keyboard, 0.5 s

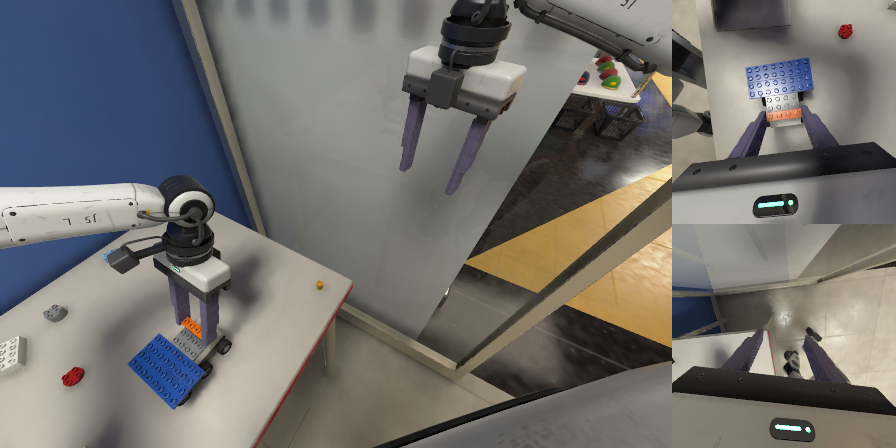R 153 258 354, 0 100 0, 71 0 -71, 76. L -262 489 193, -19 93 -32, -86 0 52, 63. Base. Head -15 47. Camera 566, 0 73 68, 100 0 0

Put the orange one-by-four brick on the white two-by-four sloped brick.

L> d1 x10
